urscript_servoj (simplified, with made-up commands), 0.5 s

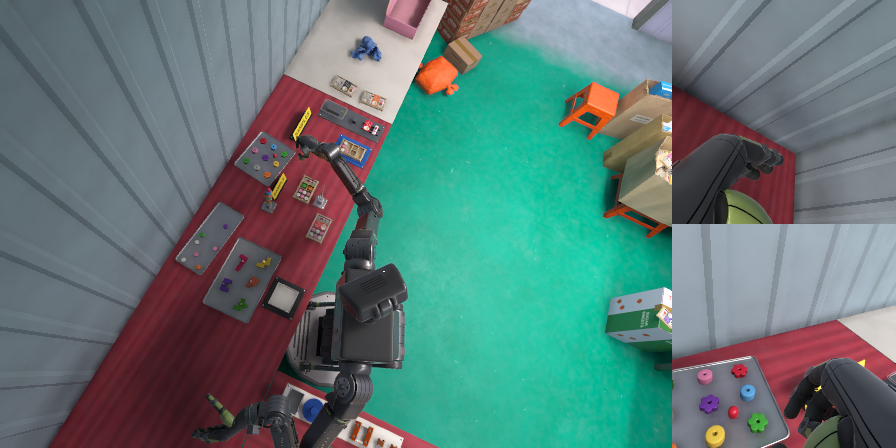R joints -22 45 60 89 45 -65 36, 298 -727 149, 43 10 -90, 34 -94 5, 12, tips 18 27 106, 18 66 108, 7 43 74, -9 40 66, -21 39 60. L joints 39 52 -6 139 29 -104 149, 477 323 425, 93 -33 -18, -23 -88 42, 96, tips 15 12 123, 21 -106 124, 4 -106 125, -13 -107 122, -28 -104 102. Torso joints 455. Base. Camera 289 178 1761, -11 -34 -93, -99 -7 14
right: servoj([-0.3808, 0.7923, 1.0528, 1.5527, 0.7927, -1.1402, 0.6256])
right: rq_move(222)
right: set_thumb([0.018, 0.027, 0.106])
right: set_index([0.018, 0.066, 0.108])
right: set_middle([0.007, 0.043, 0.074])
right: set_ring([-0.009, 0.040, 0.066])
right: set_little([-0.021, 0.039, 0.060])
left: servoj([0.6814, 0.9075, -0.0967, 2.4316, 0.5044, -1.8203, 2.6020])
left: rq_move(0)
left: set_thumb([0.015, 0.012, 0.123])
left: set_index([0.021, -0.106, 0.124])
left: set_middle([0.004, -0.106, 0.125])
left: set_ring([-0.013, -0.107, 0.122])
left: set_little([-0.028, -0.104, 0.102])
set_torso([0.455])
set_base([0.000, 0.000, 0.0000])

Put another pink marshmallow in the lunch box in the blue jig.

right: servoj([-0.1587, 0.9431, 0.7496, 1.5019, 1.0466, -1.1328, 0.4930])
right: set_middle([0.007, 0.044, 0.074])
left: servoj([0.6805, 0.9077, -0.0958, 2.4316, 0.5047, -1.8194, 2.6019])
set_base([0.000, 0.000, -0.0001])
